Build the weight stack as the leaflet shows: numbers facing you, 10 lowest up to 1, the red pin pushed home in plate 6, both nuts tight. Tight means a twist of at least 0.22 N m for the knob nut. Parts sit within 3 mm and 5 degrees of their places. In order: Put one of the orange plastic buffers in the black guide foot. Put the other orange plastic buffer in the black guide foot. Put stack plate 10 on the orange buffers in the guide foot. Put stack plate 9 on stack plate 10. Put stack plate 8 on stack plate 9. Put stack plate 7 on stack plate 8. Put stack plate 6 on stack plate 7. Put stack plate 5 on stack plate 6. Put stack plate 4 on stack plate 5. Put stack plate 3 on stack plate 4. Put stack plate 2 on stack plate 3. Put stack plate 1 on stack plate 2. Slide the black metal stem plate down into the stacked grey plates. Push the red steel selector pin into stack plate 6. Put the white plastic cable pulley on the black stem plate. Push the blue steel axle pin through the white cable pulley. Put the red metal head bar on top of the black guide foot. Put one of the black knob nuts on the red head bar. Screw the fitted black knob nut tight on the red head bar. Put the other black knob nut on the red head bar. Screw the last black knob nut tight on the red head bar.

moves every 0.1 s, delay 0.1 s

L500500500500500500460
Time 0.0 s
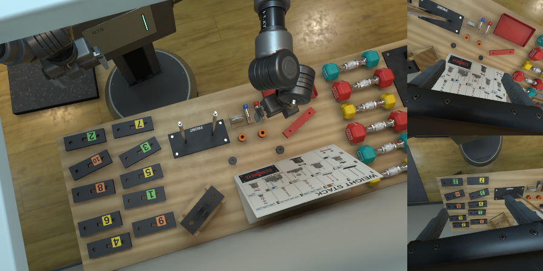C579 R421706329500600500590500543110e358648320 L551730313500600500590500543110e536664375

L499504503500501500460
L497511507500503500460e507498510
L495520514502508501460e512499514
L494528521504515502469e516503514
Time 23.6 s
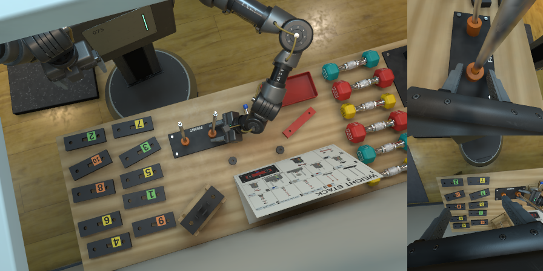C579 R421709328500600501591500542092e357649319 L508818313430571492488500599047e569736374

R482548481510514504500e484528463 L528460508500497499500
R480555478515520504500e482541451 L533454509501496498500
R481558477518524503500e478550449 L537450510501496498525
R481560478519526502500 L538448511501496498500
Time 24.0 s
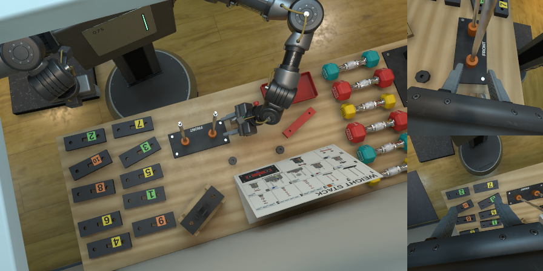C579 R414729320497598518598500521072e351659306 L520801317432572489484500599047e574725383

R481559478519526501500 L537448511501495498500
R482558478519526499500 L537448511501495497500
R483557478519526497500 L537448511501495497500
R484557478519526495500e455564491 L537449511501496498500
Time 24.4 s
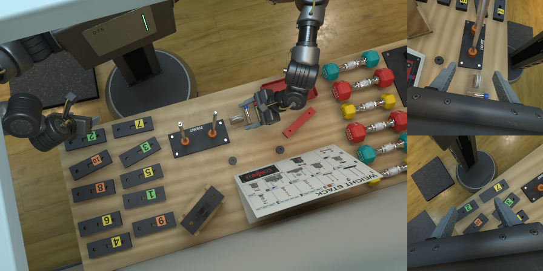C579 R406754311508589544599500483072e338685288 L536780321435575484477500597072e577713396

R485557476518526494500e455560500 L535452510501497498500
R486557475517526492500e456559507 L531457509501497498500
R486556474516526490500e458555514 L523467507
R487555474515526488500 L515479505501499499500
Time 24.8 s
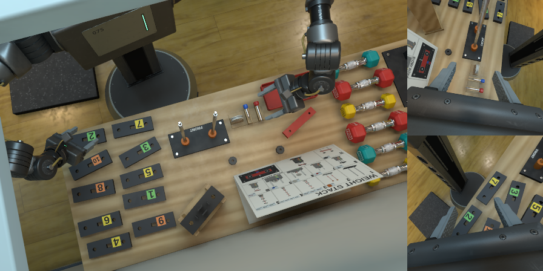C579 R400778301535573558585500448072e319711287 L550761325438576481472500596072e575701402

R487555472514526487500 L509489502
R487556470513526486500 L504495501
R487553471510524487500 L501498500500500500500
R488547474507520488500
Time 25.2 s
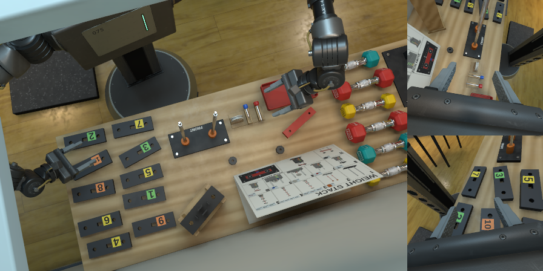C579 R394801290567552553561501421072e306730294 L553757326439577482471500596072e574697402

R490536480504514491500
R494524486502508494500
R499512492
R501505497
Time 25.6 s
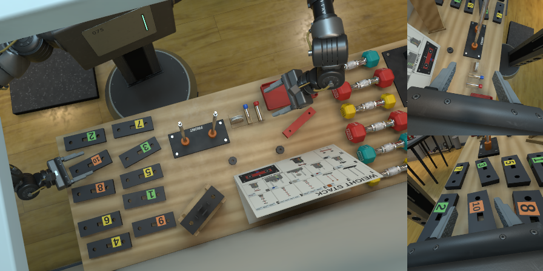C579 R390815282581541543547500412072e304740297 L553757326439577481471500596072e574697403

hold
R500500500
hold
hold
R500505500
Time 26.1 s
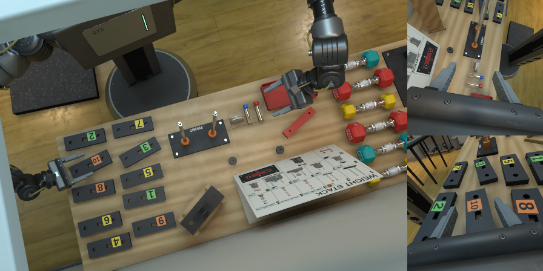C579 R390816282581541542546500411072e304741297 L553757326439577481471500596072e574697403

R500511500
R500515500
R501516500
R500514500
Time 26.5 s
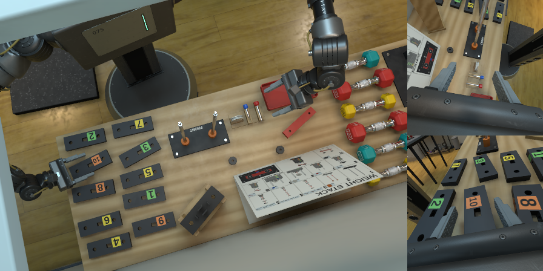C579 R390819282581541542547500411072e305743296 L553757326439577481471500596072e574697403

R500509500
R500504500
hold
hold
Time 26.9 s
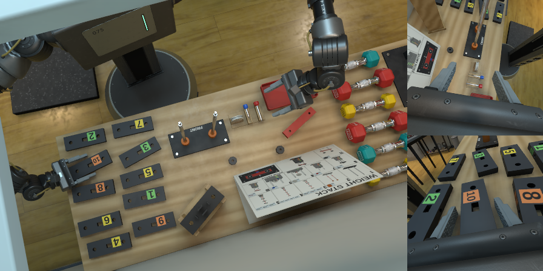C579 R390823282581541542547500411072e307745295 L553757326439577481471500596072e574697403

R500500500500500500460
R500500500500500500460
R500500500500500500460
R500499500500500500460
R500499501500500500490
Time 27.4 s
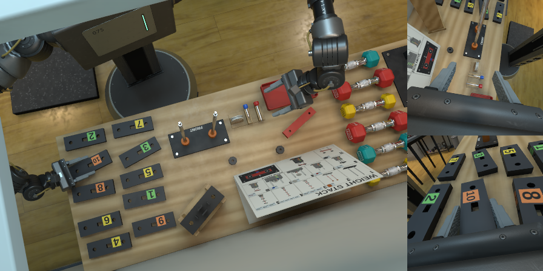C579 R390824282581541542546500411056e307745295 L553757326439577481471500596072e574697403

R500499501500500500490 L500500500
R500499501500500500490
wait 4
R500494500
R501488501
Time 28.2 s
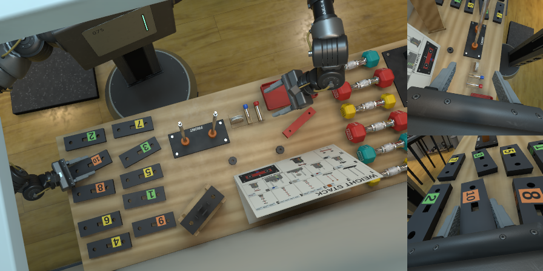C579 R390824282581541542546500411056e307745295 L553757326439577482471500596072e574697402

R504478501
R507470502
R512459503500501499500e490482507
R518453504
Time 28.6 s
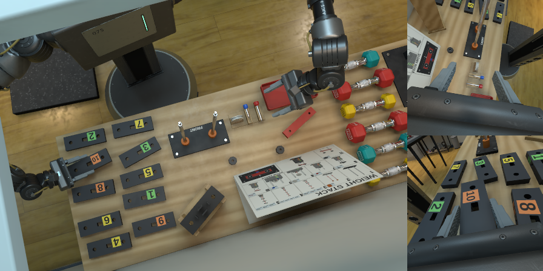C579 R392815282581542542546500411056e305742296 L553757326439577482471500596072e574697402

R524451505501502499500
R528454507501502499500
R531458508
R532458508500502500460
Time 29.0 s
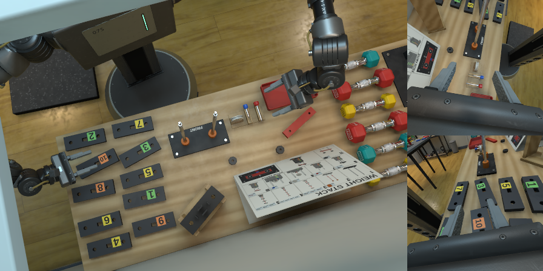C579 R403795285582541540544500410046e302736299 L553757326439577481471500596072e574697402

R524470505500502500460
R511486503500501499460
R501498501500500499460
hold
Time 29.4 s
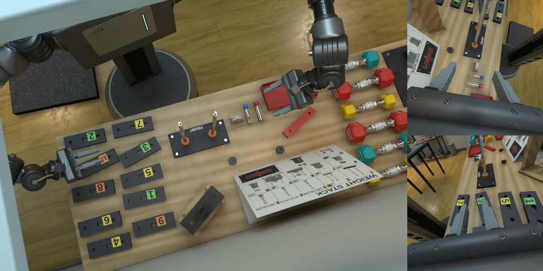C579 R411785287583541539542500409019e302733298 L553757326439577481471500596072e574697402

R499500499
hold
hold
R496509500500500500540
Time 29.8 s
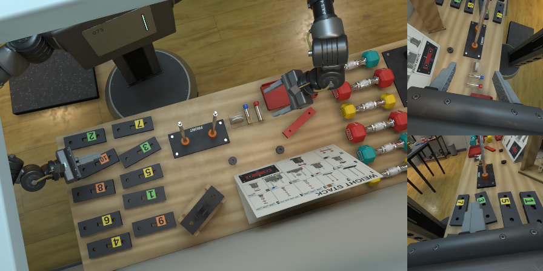C579 R410785287583541539542500409000e302733298 L553757326439577481471500596072e574697402

R491520498500500500540
R484537496500499500540
R479549494500498500540
R477554494500498500540
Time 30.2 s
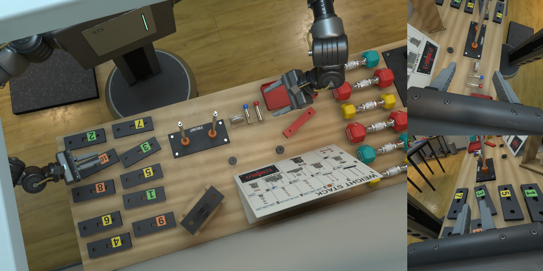C579 R406796286582541539543500410026e302735298 L553757326439577481471500596072e574697403

R479549495500498500539
R484536497
R490521498
R496510499
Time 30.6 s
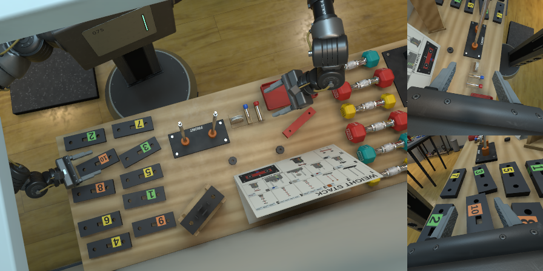C579 R398814284582540542545500411072e305742296 L553757326439577481471500596072e574697403

hold
hold
hold
hold
R499505500
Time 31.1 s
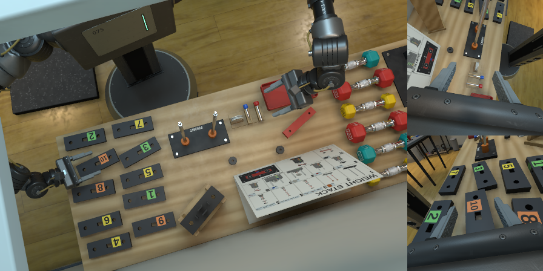C579 R398815283582540541545500411072e306743295 L553757326439577481471500596072e574697403

R499511500
R500516500
R500517500
R500513500
